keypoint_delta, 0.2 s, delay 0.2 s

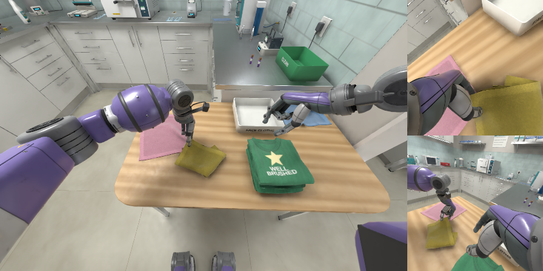R 200 293 268, -41 91 -13, -38 -4 92, 20, tips 15 22 124, 15 72 126, 6 44 74, -10 40 66. L -58 462 332, -2 85 -53, -3 -53 -85, 11, tips 15 -28 124, 15 -66 125, 6 -43 74, -10 -40 66. Base. Head 0 52. Camera 1309, 0 78 62, 100 0 0

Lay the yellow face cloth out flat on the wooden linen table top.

R500500500t500500500i500499500m500500500r500500499 L502499498498503506497493489t500492498i501510497m500500498r500499498
